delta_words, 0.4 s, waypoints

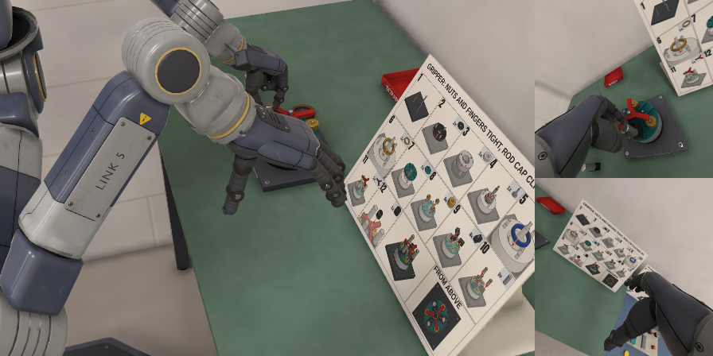R 4 538 619, 0 100 0, 96 0 28, 96, tips 15 -12 123, 21 106 124, 4 106 125, -13 107 122, -28 104 102. L -14 731 1093, 3 100 1, -86 4 -51, 4, tips 15 -34 124, 15 -61 125, 7 -45 62, -10 -43 56, -22 -41 51. Base. Camera 865, -1 64 77, 100 2 0

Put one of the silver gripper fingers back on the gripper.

R right 0t500500500 L right 1 down 3 tipaway 0 close 4t501487496i502512497m500500500r500501500l500500500 B500500500
